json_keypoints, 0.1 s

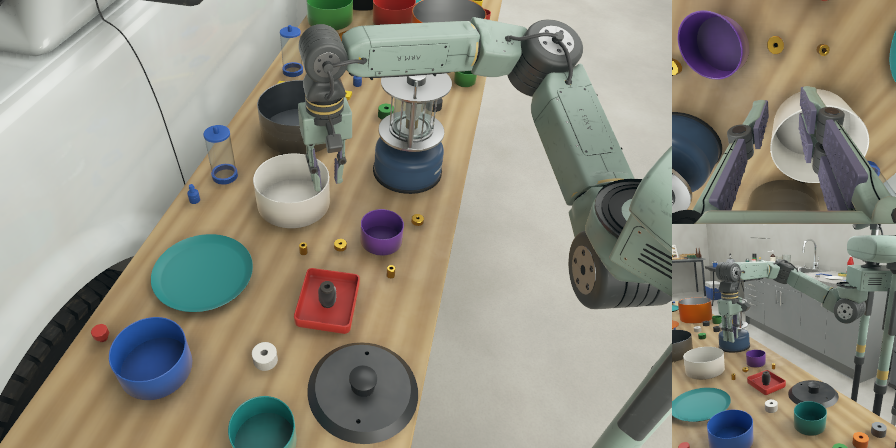R 722 107 155, 0 -1 -100, 50 86 0, 29. Base. Camera 108 636 847, 52 -47 -71, -67 -74 -1
{"arm": {"points": [722.2, 107.8, 275.2, 709.7, 86.0, 155.3, 734.5, 128.4, 155.1]}, "base": [0.0, 0.0, 0.000]}

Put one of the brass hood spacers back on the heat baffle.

{"arm": {"points": [719.0, 143.5, 229.5, 706.3, 121.8, 109.7, 731.4, 164.1, 109.4]}, "base": [-0.1, -0.1, 0.000]}
